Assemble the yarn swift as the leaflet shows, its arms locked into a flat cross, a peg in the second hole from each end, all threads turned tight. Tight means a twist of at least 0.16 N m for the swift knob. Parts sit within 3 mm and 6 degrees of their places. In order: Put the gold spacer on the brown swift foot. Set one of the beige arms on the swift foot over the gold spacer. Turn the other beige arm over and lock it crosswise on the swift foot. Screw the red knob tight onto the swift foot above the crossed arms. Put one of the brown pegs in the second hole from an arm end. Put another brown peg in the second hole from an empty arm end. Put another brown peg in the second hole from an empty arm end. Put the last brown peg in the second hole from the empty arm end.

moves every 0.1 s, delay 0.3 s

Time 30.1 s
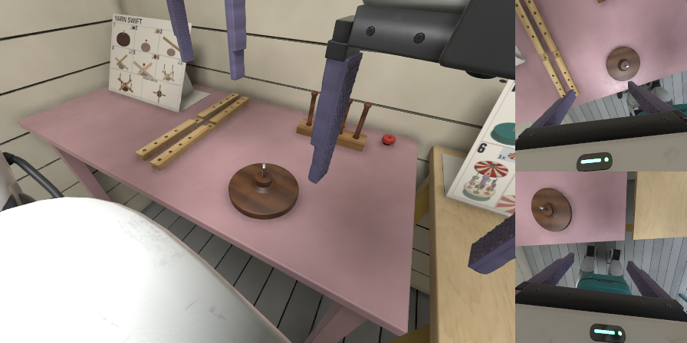C544 R530541281500600500575500434128e583486230 L480534356500600500575500434128e420486315 E541543

hold
R500498500 L500498500
R500493500e500493500 L500493500e500493500
R500487500e500486500 L500487500e500486500
R500481500e500481500 L500481500e500481500
R500477500e499479500 L500477500e501479500
R500475500e499478500 L500475500e501478499
R500477500e499479500 L500477500e501478499
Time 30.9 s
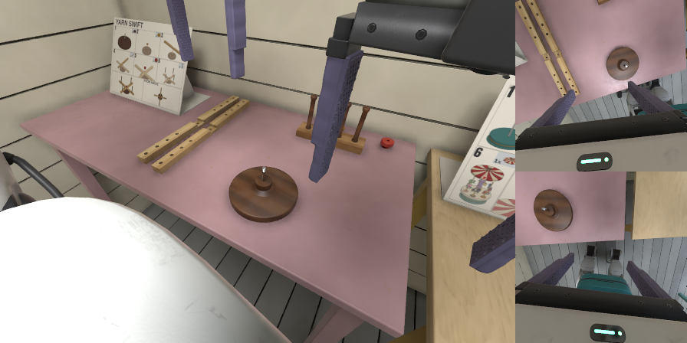C544 R530540281500600500575500434128e583486230 L480533356500600500575500434128e420486315 E541543

R500479500e500480500 L500479500e500480500
R500480500e500480500 L500480500e500480500
R500480500e500480500 L500481500e500480500
R500480500e500480500 L500480500e500480500
R500481500e500480500 L500481500e500481500
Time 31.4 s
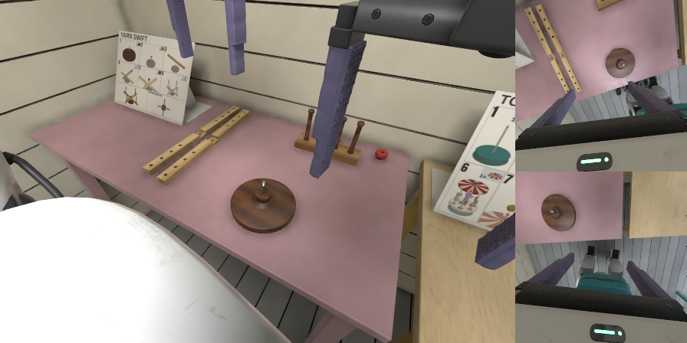C544 R530539281500600500575500434128e583486229 L480532356500600500575500434128e421485315 E541543

R500482500e500481500 L500482500e499481500
R500482500e500481500 L500482500e499481500
R500481500e500481500 L500480500e500481500
R500481500e500481500 L500481500e500481500
R500483500e501481500 L500484500e499482500
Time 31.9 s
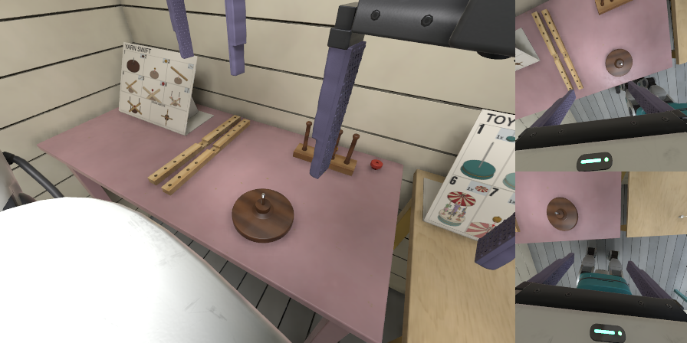C544 R530539281500600500575500434128e583487229 L480532356500600500575500434128e421486315 E541543

R500487500e502482501 L500488500e497483501
R500493500e502490501 L500493500
hold
hold
hold
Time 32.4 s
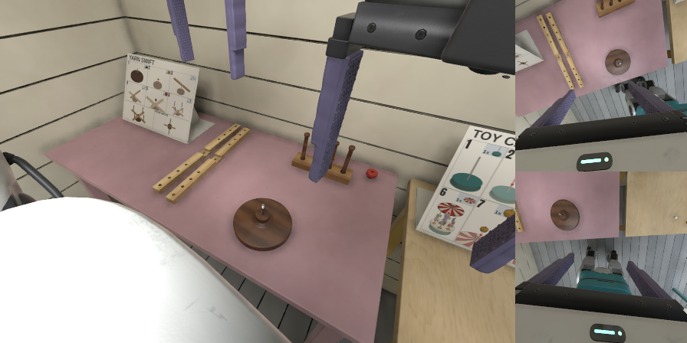C544 R530541281500600500575500434128e584487230 L480534356500600500575500434128e420486315 E541543

L500499500
hold
L499500500
L497500500500499500500
L492501500500497500500
L487503501499496500500
L483505500499495499500e488504495
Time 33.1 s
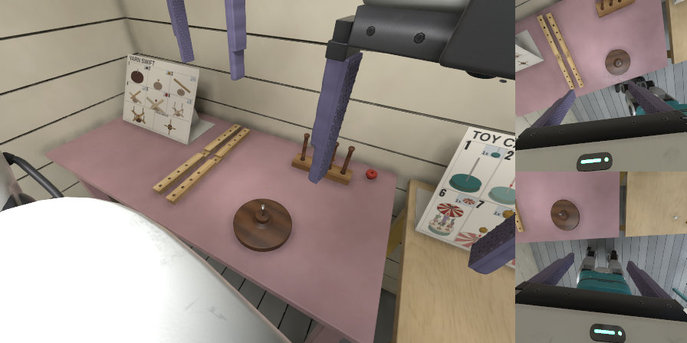C544 R530541281500600500575500434128e583486230 L479534356500600500575500434128e419486315 E541543

L480507500499493499500e484505493
L477508498498491500500e482508493
L474512497497491500500e480511493
L473516496497491499500e478514493
L474519493496490499500e477517493
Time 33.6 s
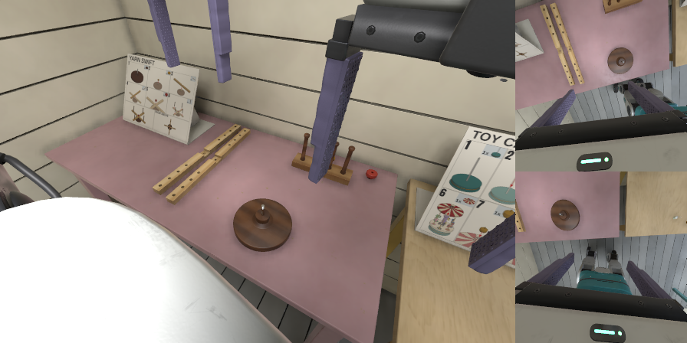C544 R530541281500600500575500434128e583487230 L471537356501600499582498443128e412490312 E541543

L476522490495490498500e478520494
L480525488494491498500e478523495
L484528486493492498500e481526498
L489531484492494499500e483528499
L495532482492496499500e486531502
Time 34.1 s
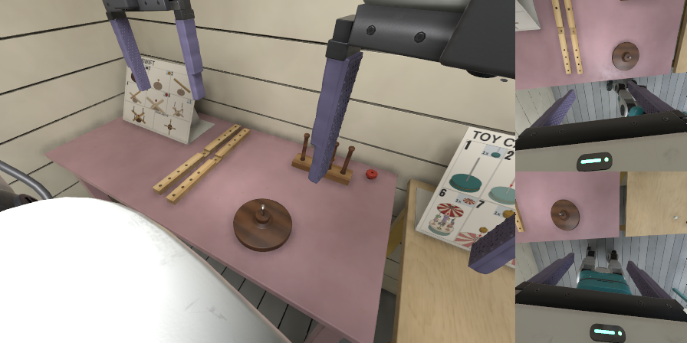C544 R530541281500600500575500434128e584486230 L457547352506599491591491459128e398501309 E541543

L501532482492497498500e489532504
L507531483492499498500e494533508
L513530486494501498500e499534512
L518529490496503498500e504535516
L523527496497504498500e510535521
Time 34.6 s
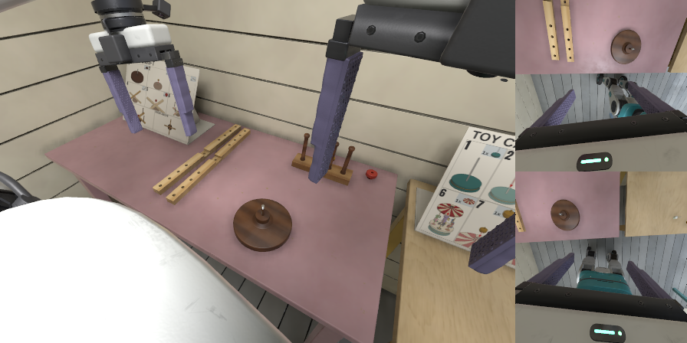C544 R530541281500600500575500434128e584487230 L454565343512597478594482470128e391518310 E541543

L528525501499506498500e517532525
L533522506502507499500e523529526
Re500499500 L535518510504508499500e527523526
L536514512505509500500e530515526
L537509512507509501500e532510524
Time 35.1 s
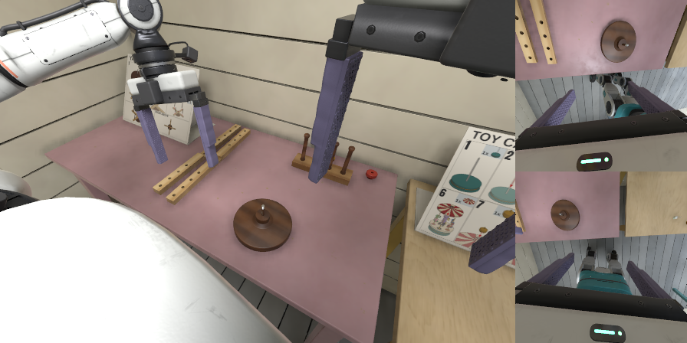C544 R530541281500600500575500434128e584486230 L466580340513595471590477464128e399537322 E541543

L536506511509508501500e532505521
L533503511509508501500e531501518
L530500511509508502500e530496516
L527498510509507502500e527492513
L523497508509506502500e523492510
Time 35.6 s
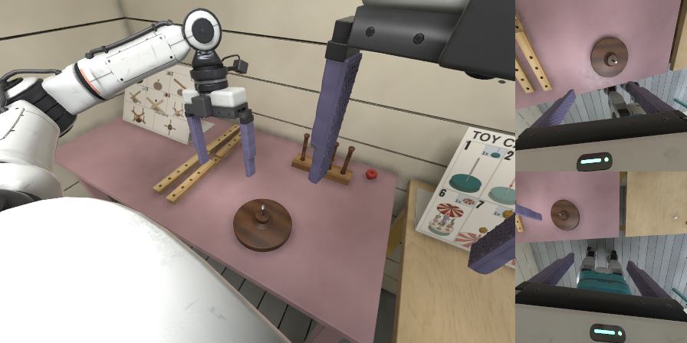C544 R530541281500600500575500434128e583486230 L486586347507598482583484447128e416542335 E541543

L519496506508505502500e518495507
L515496506506503501500e514496505
L510497505504502501500e511495504
L506499502503502500500e506495502
L503499501e501499500
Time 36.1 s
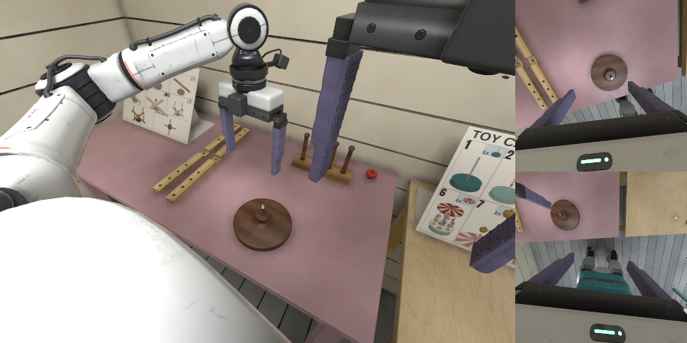C544 R530541281500600500575500434128e583486230 L499585351501600497576497436128e429539340 E541543

hold
hold
hold
R510498503504501503460
R520495505509501506460
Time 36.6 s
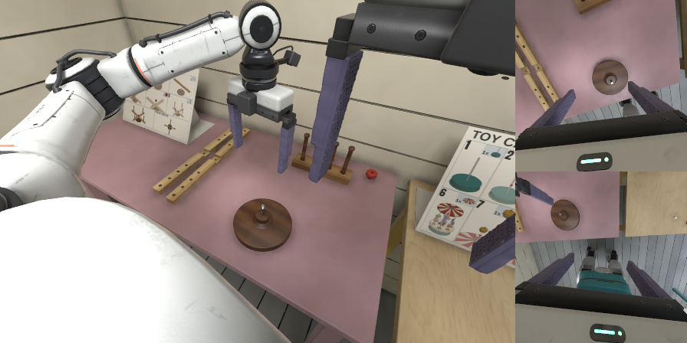C544 R530540281500600500575500434128e583486230 L502584352500600500575500434128e431537340 E541543

R528493506512502509460
R532492508513502510500
R534491509513502511460
R534490510513502511466e532520465
R534490509514502510500
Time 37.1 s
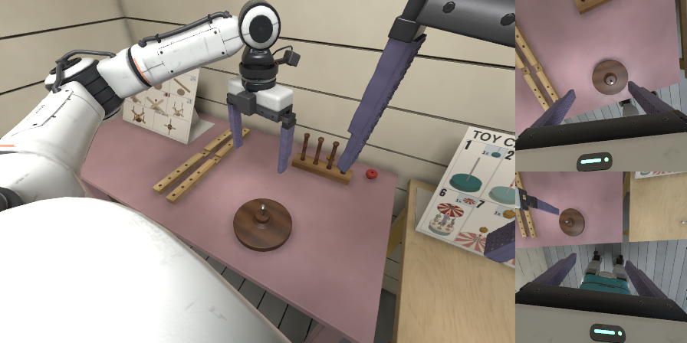C544 R540538284490598515573517434097e598492218 L502584352501600500575500434128e430537340 E541543

R533490508514502510500
R533490509513502511500
R534490509513502511500
R534489509514502511500
R533489508513502511500
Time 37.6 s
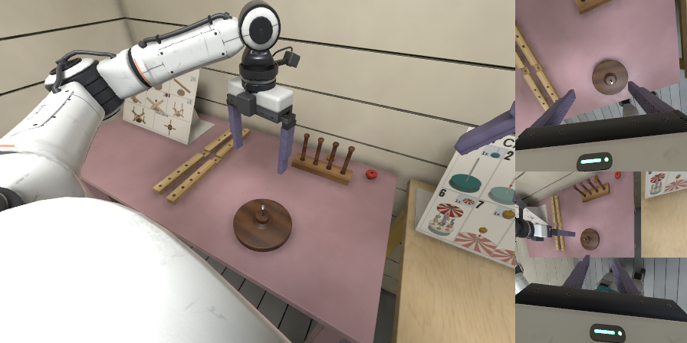C544 R557533288473588538565546439054e611502203 L502584352501600500575500434128e430538340 E541543

R528490506511501510500
R521493505508501507500
R511496503504501504500
R503499501
hold
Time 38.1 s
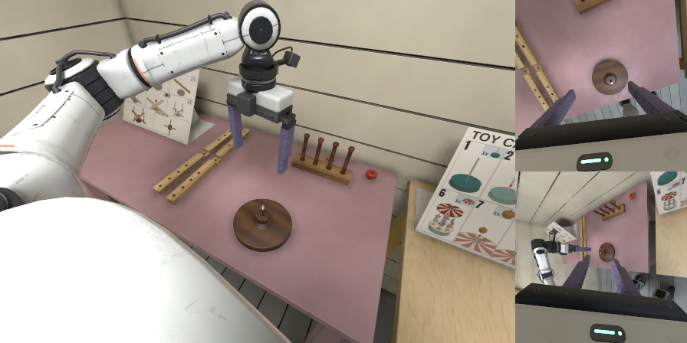C544 R576527293456567560549573453054e619519188 L502584352501600500575500434128e430538340 E541543

hold
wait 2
B500500501
B501500502
B502500504
B503500506
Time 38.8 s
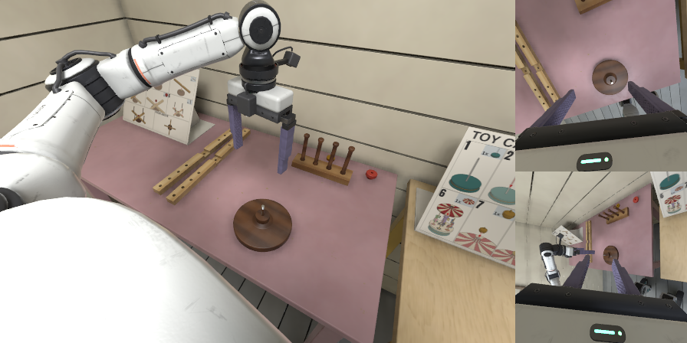C544 R578527293455565561547575454054e619519187 L502584352500600500575500434128e430538340 E541543

B503500507
B503500509
B504500510
B505500511
B505500512
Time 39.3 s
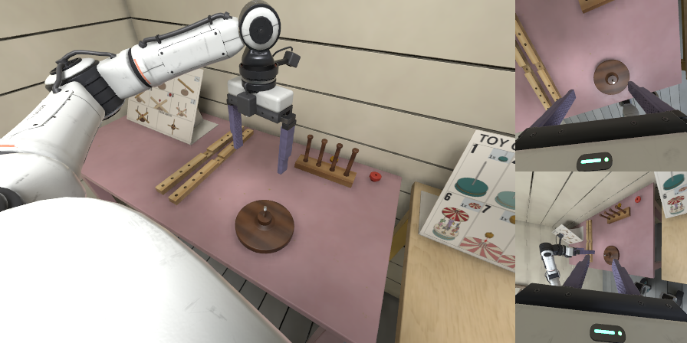C544 R578527293455565561547575454054e619519187 L502584352500600500575500434128e430538340 E541543

B506500514
B506500515
B506500515
B507500516
B507500517
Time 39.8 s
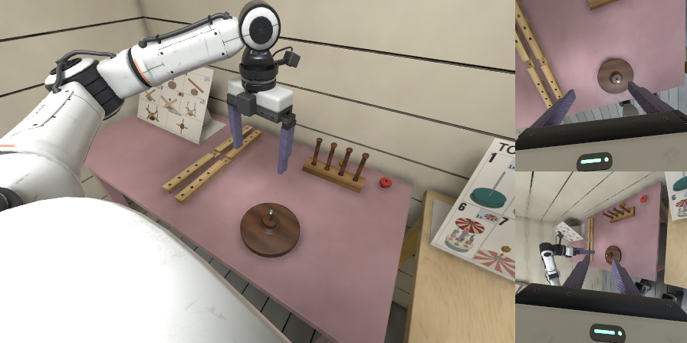C544 R578527293455565561548575454054e618519186 L502584352501600500575500434128e431538341 E541543

B507500517
B507500517
B507500517
B507501517
B507501516
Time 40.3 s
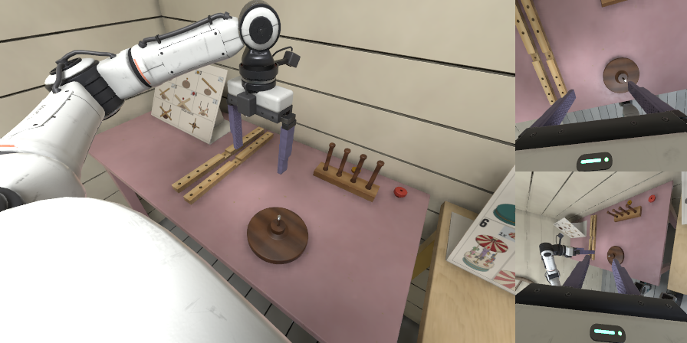C544 R578527293455565561548575454054e619519187 L502584352501600500575500434128e430538340 E541543

B507500516
B507500515
B506500515
B506500514
B505500513
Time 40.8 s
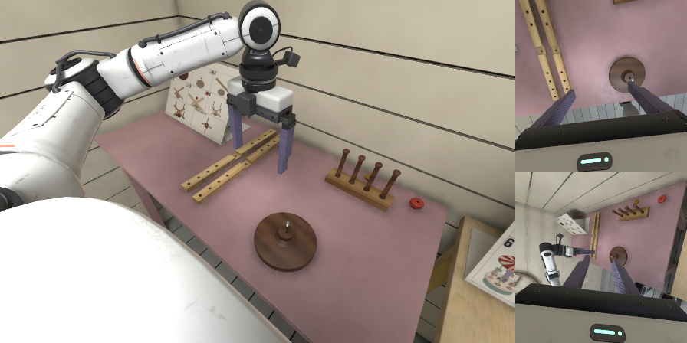C544 R578527293455565561547575454054e619519187 L502584352501600500575500434128e430538340 E541543

B505500511
B504500510
B504500509
B503500508
B502500506
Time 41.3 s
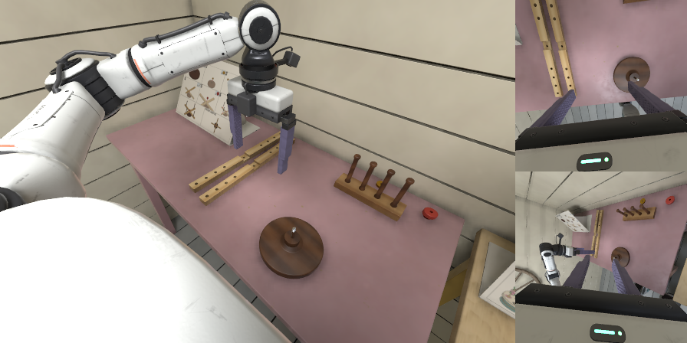C544 R578527293455565561548575454054e619519187 L502584352501600500575500434128e431538340 E541543

B502500504
hold
hold
hold
hold
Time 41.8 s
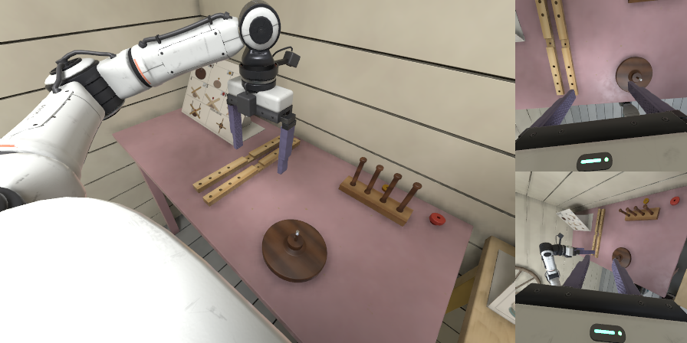C544 R578527293455565561547575454054e619519187 L502584352501600500575500434128e430538340 E541543

hold
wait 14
B500500497
B500500489
B500500477
R501500499 B500500465
